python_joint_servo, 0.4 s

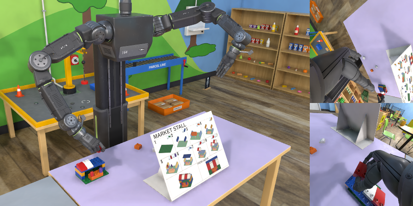R joints -11 73 -48 91 164 -17 -85, 281 -350 117, -16 40 -90, 95 29 -4, 28, tips 13 13 91, 13 68 91, 5 38 53, -8 34 48, -17 31 48. L joints 122 50 -146 79 141 -81 120, 496 309 442, 2 -80 -60, 53 -50 69, 81, tips 13 10 103, 18 -89 104, 3 -90 105, -11 -90 102, -24 -88 86. Torso joints 915. Base. Camera 1355 -1003 865, -67 64 -37, 68 73 3
right.servo_j([-0.195, 1.277, -0.836, 1.583, 2.869, -0.291, -1.483])
right.gripper.move(0.028)
right.move_thumb(0.013, 0.013, 0.091)
right.move_index(0.013, 0.068, 0.091)
right.move_middle(0.005, 0.038, 0.053)
right.move_ring(-0.008, 0.034, 0.048)
right.move_little(-0.017, 0.031, 0.048)
left.servo_j([2.126, 0.879, -2.540, 1.386, 2.461, -1.407, 2.098])
left.gripper.move(0.081)
left.move_thumb(0.013, 0.010, 0.103)
left.move_index(0.018, -0.089, 0.104)
left.move_middle(0.003, -0.090, 0.105)
left.move_ring(-0.011, -0.090, 0.102)
left.move_little(-0.024, -0.088, 0.086)
torso.move(0.915)
base.move(0.000, 0.000, 0.000)

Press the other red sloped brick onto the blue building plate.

right.servo_j([-0.417, 1.099, -0.535, 1.486, 2.798, -0.193, -1.373])
right.gripper.move(0.013)
right.move_thumb(0.013, 0.022, 0.089)
right.move_index(0.014, 0.061, 0.090)
right.move_middle(0.005, 0.038, 0.054)
right.move_little(-0.016, 0.031, 0.048)
left.servo_j([2.126, 0.877, -2.539, 1.384, 2.461, -1.408, 2.099])
left.move_middle(0.003, -0.089, 0.105)
